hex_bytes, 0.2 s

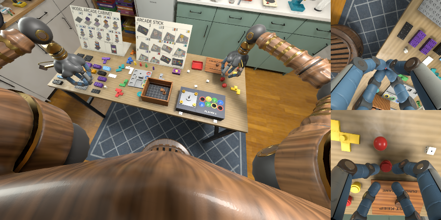R 465 638 588, 0 100 0, -55 0 83, 42, tips 0 -31 179, 31 0 179, 0 31 179, -30 0 179. L -460 532 421, 0 100 0, -89 0 45, 5, tips 0 12 178, 13 0 177, 0 -12 178, -11 0 178. Base. Camera 1521, 1 91 41, 100 -1 0

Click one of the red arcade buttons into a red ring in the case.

8058058B0800800800C90800800800800800800800800800800800800800800800800800800FFF800800800800800800800800800800800800800800800
